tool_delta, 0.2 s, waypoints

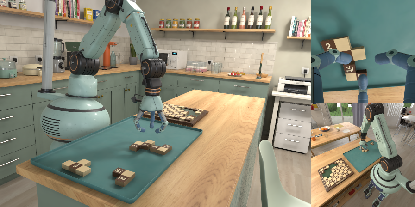R -4 333 894, 0 100 0, 90 0 43, 46, tips 0 -31 133, 27 16 132, -27 16 133. Base. Camera 1245, 1 24 97, 100 -5 0

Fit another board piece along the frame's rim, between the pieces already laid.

R450460502500499504501t500500500i500500500m500500500
